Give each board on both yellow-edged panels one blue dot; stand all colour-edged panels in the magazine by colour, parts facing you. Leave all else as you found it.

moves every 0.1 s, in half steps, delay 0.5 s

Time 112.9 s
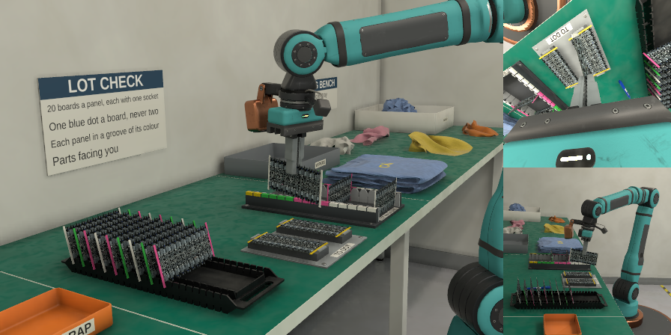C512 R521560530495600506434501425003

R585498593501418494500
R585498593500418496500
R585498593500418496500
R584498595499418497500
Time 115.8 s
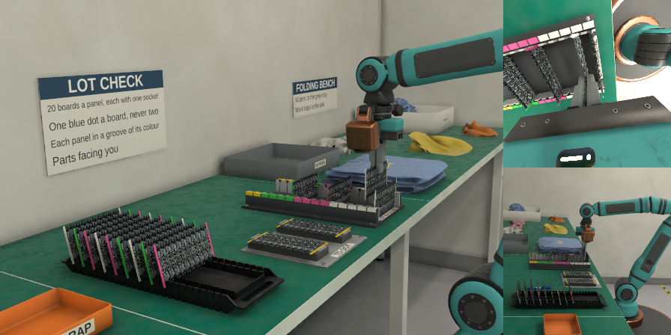C512 R572575587500600500584500446003

R498528499
R498542499
R501546498
R501548498
R501548498
R500536500
R500520500
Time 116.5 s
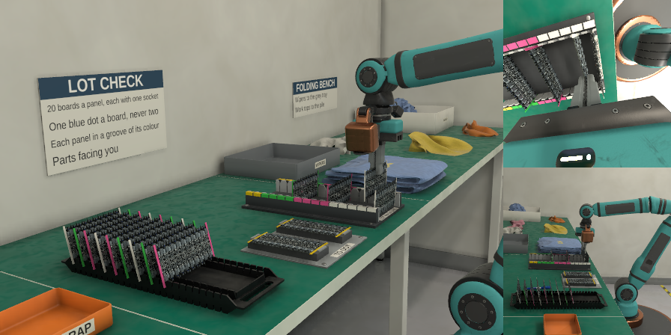C512 R572577587500600500584500446003

hold
hold
hold
hold
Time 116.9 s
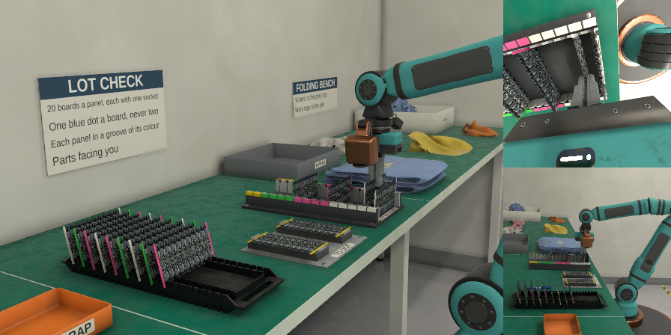C512 R572585587500600500584500446003

R501500498500500500510
hold
hold
hold
R500482500
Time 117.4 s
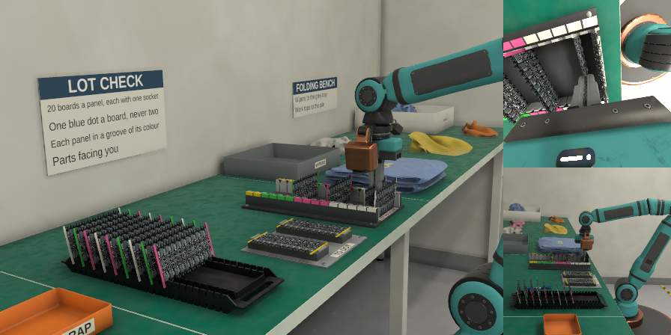C512 R572586587500600500584500446003

R498454499
R488426488
R466408467499500497500
R441416445
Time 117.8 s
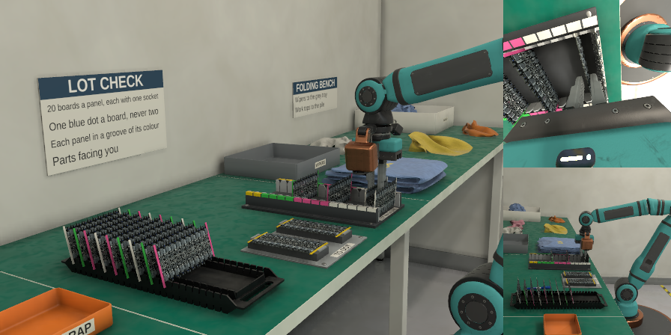C512 R572587587500600500584500446013

R419442426498500495500
R405470413496500494500
R396490405
R390496398494500495500
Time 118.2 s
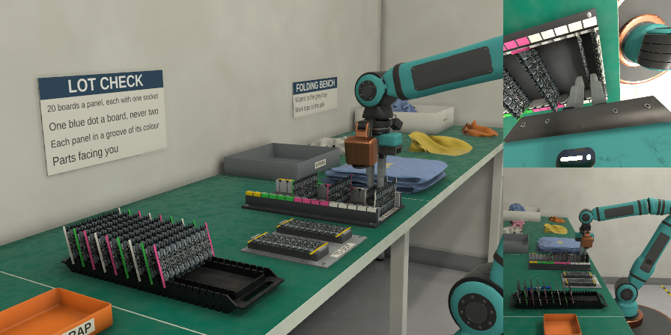C512 R571580586500600500584500446013

R387498395494500495500
R386498394494500495500
R386500394494500493500
R386500394494500493500
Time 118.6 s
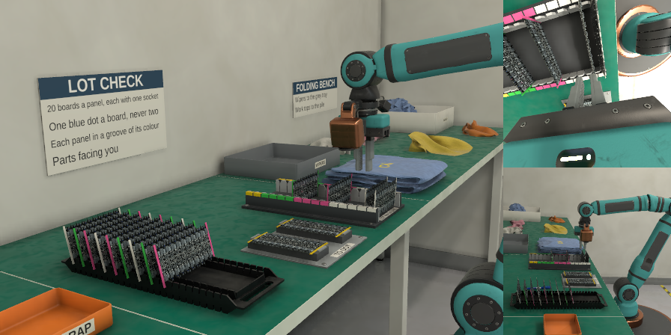C512 R559571576503600499584497446013

R386500394
R386498394494500495500
R386498394494500495500
R388498393494500495500
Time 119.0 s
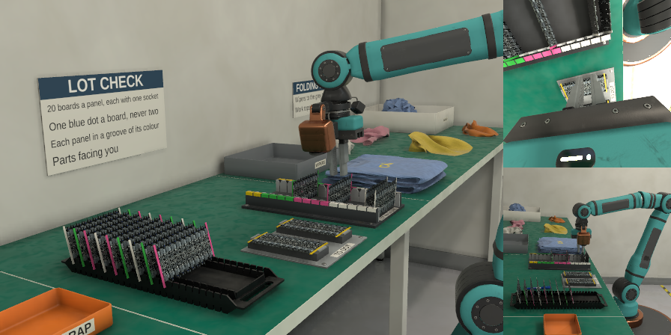C512 R541570560506600497584493446013

R387498395494500493500
R388498393
R387498395494500493500
R387498395
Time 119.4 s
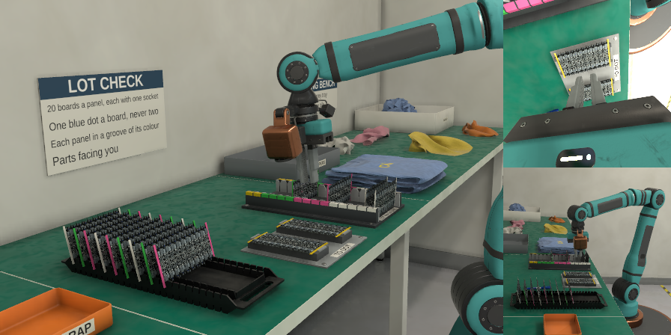C512 R523570544510599495583489446013

R387498395494500495500
R387498395494500495500
R389498395494500493500
R388500397494500493500
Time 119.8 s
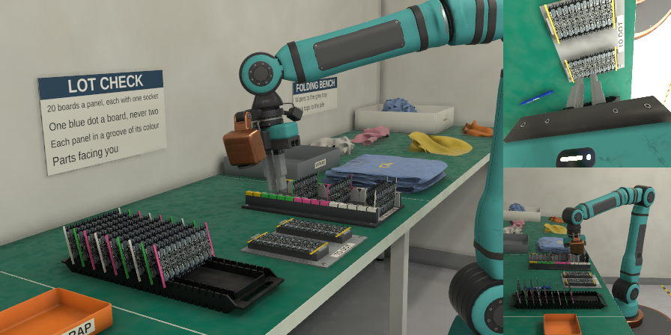C512 R508570530513599493583485446013

R390502398
R399506407495500496500
R418516424495500496500
R442522443
